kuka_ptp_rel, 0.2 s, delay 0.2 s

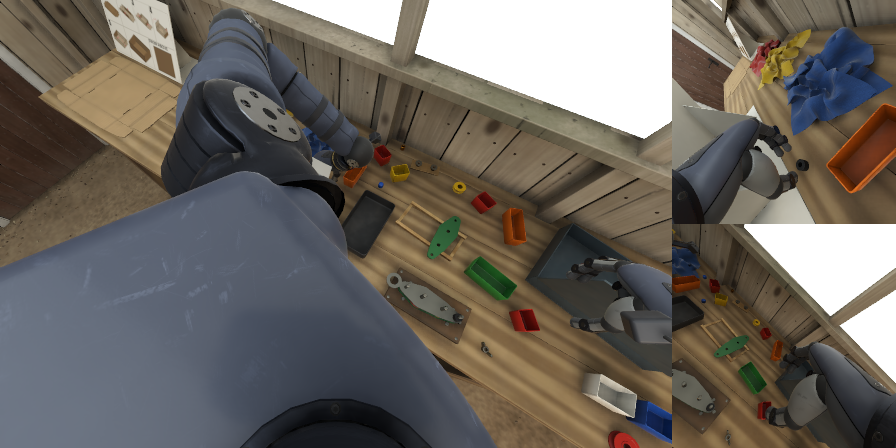R joints 49 39 -48 130 52 -88 31, 440 -80 1183, 0 0 -100, 77 63 0, 60, tips 15 9 124, 24 84 125, 6 85 126, -10 40 65, -22 38 59. L joints 44 74 -95 108 48 -86 156, 268 476 914, -13 -5 -99, 32 -95 0, 30, tips 15 -24 124, 24 -69 125, 6 -70 125, -10 -40 66, -22 -39 60. Torso joints 899. Base. Head 62 66. Camera 77 53 1587, 19 36 -91, 88 -47 0

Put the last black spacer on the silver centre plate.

R: PTP_REL {A1 0.04, A2 -0.07, A3 -0.04, A4 -0.04, A5 -0.03, A6 -0.04, A7 0.02}
R: GRIP(60.9)
L: PTP_REL {A1 -0.10, A2 -0.14, A3 -0.05, A4 -0.22, A5 -0.05, A6 0.16, A7 0.03}
L: GRIP(30.0)
